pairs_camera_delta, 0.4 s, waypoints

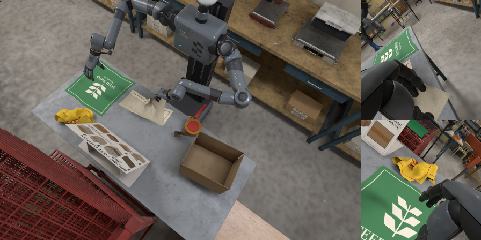R -545 -308 1390, -5 41 91, -59 73 -35, 92, tips 17 -8 123, 29 101 125, 6 101 125, -17 101 122. L -105 -137 1403, -6 41 91, 85 50 -17, 39, tips 17 -19 123, 26 -74 125, 6 -75 124, -15 -76 121. Base. Camera 1299, 7 -42 -91

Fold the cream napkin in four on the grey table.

R: position x=+0 y=+0 z=+0 grip=-1 thumb thumb_x=+0 thumb_y=+0 thumb_z=+0 index index_x=+0 index_y=+0 index_z=+0 ring ring_x=+0 ring_y=+0 ring_z=+0 | L: position x=-8 y=-1 z=+9 rotation rx=+0.0 ry=+0.3 rz=+0.4 grip=-1 thumb thumb_x=-1 thumb_y=+0 thumb_z=+0 index index_x=+0 index_y=+0 index_z=+0 middle middle_x=+0 middle_y=+0 middle_z=+0 ring ring_x=+0 ring_y=+0 ring_z=+0
